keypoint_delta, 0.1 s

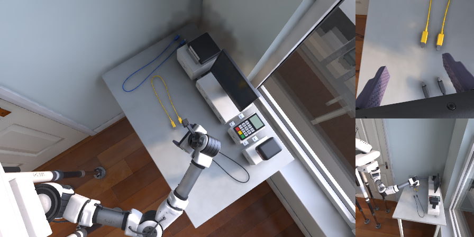R 16 1054 156, -39 87 30, 63 2 77, 80. Base. Camera 1182, 0 98 21, 100 0 0

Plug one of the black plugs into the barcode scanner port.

R535529497495497494485496502 B500500500
